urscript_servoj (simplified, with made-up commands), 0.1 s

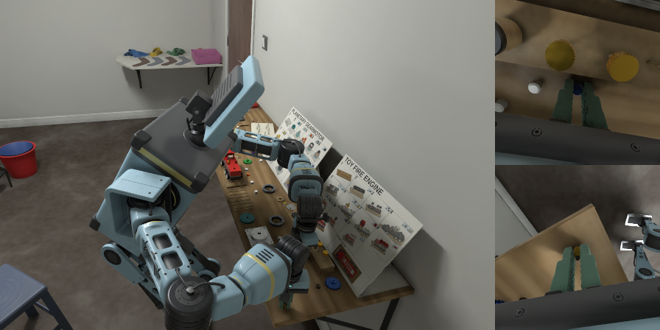R joints 118 52 -94 111 -94 85 -45, 487 -248 22, 0 0 -100, -97 -25 0, 8. L joints 116 7 -92 83 85 -87 -76, 512 -27 14, 0 0 -100, 47 -88 0, 12. Torso joints 343. Base. Camera 511 -895 871, -20 83 -51, 97 25 4
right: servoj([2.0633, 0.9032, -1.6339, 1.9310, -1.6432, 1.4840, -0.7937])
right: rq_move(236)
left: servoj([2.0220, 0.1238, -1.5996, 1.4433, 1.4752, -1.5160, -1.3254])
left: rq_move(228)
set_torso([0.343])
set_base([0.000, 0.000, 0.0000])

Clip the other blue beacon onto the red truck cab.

right: servoj([2.0744, 0.9054, -1.6260, 1.9359, -1.6316, 1.4970, -0.7922])
right: rq_move(255)
left: servoj([2.0464, 0.1267, -1.5771, 1.4534, 1.4957, -1.5446, -1.3207])
left: rq_move(255)
set_base([0.000, 0.000, -0.0001])
